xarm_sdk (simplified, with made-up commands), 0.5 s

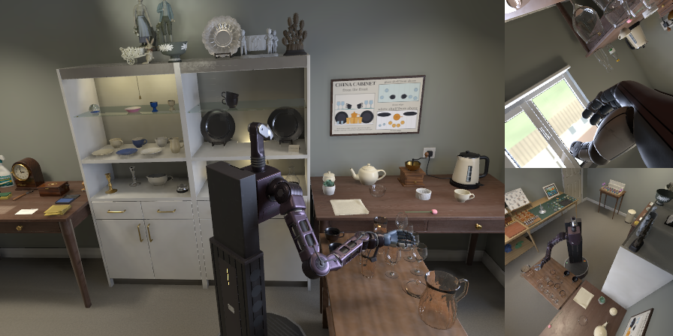R 399 -549 948, 25 -96 13, 95 22 -21, 31, tips 13 17 104, 18 61 105, 3 62 105, -10 62 102, -23 64 92. Base. Camera -885 -1112 1790, 59 73 -35, 76 -65 -6
arm.set_servo_cartesian([398.9, -549.3, 947.5, -58.0, 75.9, -134.3])
arm.set_gripper_position(332)
arm.move_thumb(12.6, 17.4, 104.2)
arm.move_index(17.9, 61.4, 105.3)
arm.move_middle(3.2, 61.6, 105.4)
arm.move_ring(-10.1, 62.2, 102.0)
arm.move_little(-22.9, 63.6, 92.1)
base.move(0.0, 0.0, 0.0)

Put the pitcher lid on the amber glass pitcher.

arm.set_servo_cartesian([451.2, -557.8, 873.0, -177.4, 60.7, -255.5])
arm.set_gripper_position(398)
arm.move_thumb(12.6, 14.0, 104.2)
arm.move_index(17.9, 64.8, 105.3)
arm.move_middle(3.1, 65.0, 105.5)
arm.move_ring(-10.1, 65.5, 102.0)
arm.move_little(-22.9, 67.0, 92.1)
base.move(-0.1, -0.1, 0.0)
